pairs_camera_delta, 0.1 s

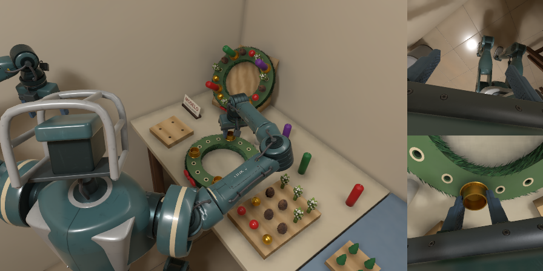R 111 -6 1255, -7 54 84, -97 17 -19, 36. L -502 -64 976, -2 73 68, 98 14 -12, 110. Base. Camera 1716, 2 -73 -68

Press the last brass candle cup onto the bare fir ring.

R: position x=+0 y=+7 z=+7 rotation rx=-0.2 ry=+0.0 rz=+0.0 grip=-8 | L: position x=+0 y=+0 z=+1
